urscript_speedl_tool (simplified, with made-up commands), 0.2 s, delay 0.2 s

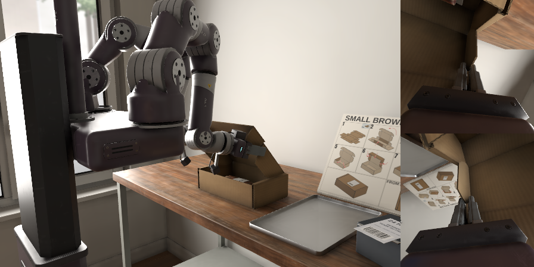R 180 232 1042, 84 28 46, -45 -11 89, 10. L 26 234 1231, 65 29 70, -75 10 66, 10. Base. Camera 411, 0 16 99, 100 3 0

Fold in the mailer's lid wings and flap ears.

right: speedl(in_tool([0.001, -0.001, 0.004, 0.00, 0.00, 0.00]), a=5)
right: rq_move(255)
left: speedl(in_tool([0.001, -0.002, 0.003, 0.00, 0.00, 0.00]), a=5)
left: rq_move(174)
set_base([0.000, 0.000, 0.00])
